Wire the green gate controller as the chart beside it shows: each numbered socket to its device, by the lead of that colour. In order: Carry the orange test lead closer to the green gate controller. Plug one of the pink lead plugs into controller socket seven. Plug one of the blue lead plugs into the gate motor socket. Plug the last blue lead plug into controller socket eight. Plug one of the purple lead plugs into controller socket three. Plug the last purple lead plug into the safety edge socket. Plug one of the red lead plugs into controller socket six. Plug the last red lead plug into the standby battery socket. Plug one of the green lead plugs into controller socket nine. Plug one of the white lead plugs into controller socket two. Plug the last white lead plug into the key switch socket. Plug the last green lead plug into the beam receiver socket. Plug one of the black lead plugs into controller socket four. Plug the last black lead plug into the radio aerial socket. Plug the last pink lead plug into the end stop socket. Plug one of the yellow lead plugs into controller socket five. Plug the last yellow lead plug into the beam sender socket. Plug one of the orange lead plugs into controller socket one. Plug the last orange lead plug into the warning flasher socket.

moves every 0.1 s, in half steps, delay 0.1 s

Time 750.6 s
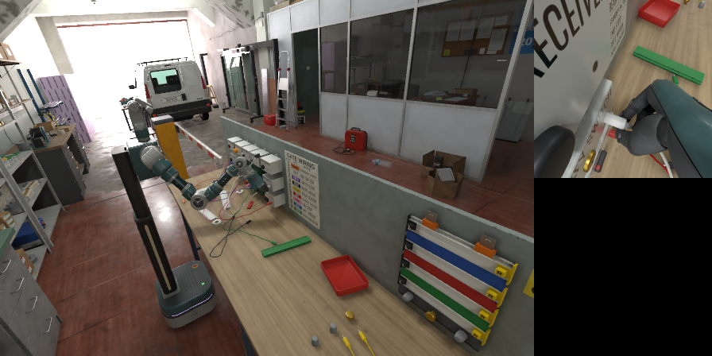C526 R483681585533586539550519415000t513538624i517555625m507544569r490542560l479540554e385682573

R487468494i498510500m500499504r500499505
R477456486i499503500m500500501l500500501
R468452481i500499500m500500501e507492481
R460452479e502494477
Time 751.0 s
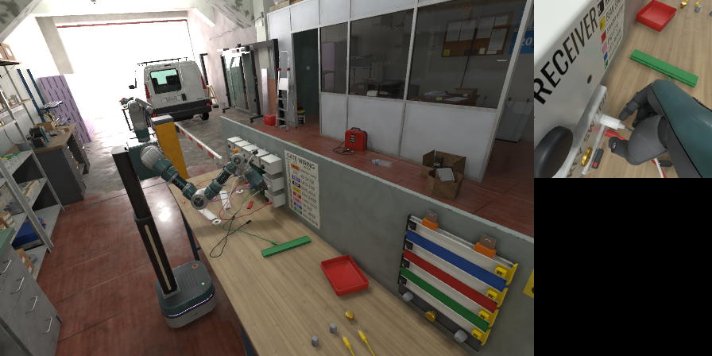C526 R480674583534586539550519415014t515526624i515568625m507544573r490540566l478539559e386681572

R457458477
R462466480
R471474487
R485486495
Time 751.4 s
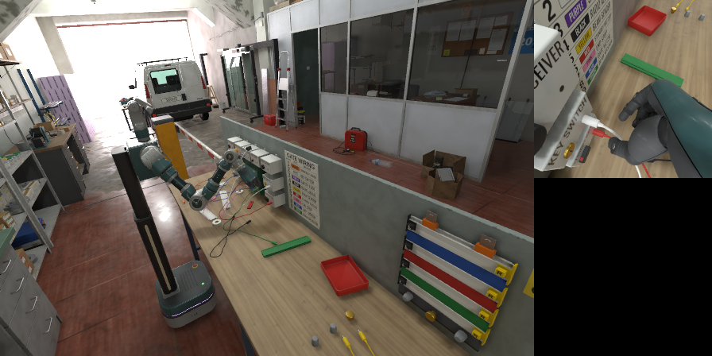C526 R472666578534586539550519415014t515526624i515568625m507544574r490540566l479539559e386680568

R494494499
hold
hold
R493498483501506492500t500499500i500501500
R491500463501514482500
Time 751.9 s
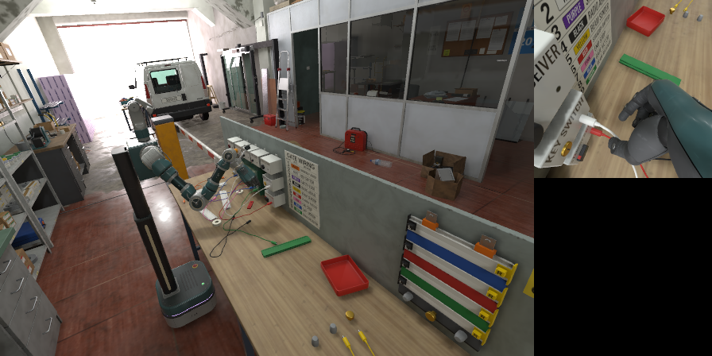C526 R471665578533586539550519415014t515526624i515568625m507544574r490540566l479539559e386680568

R489508441499524474500
R489516427499534470500
R493528424496542476500
R499536425494546487500e469518495
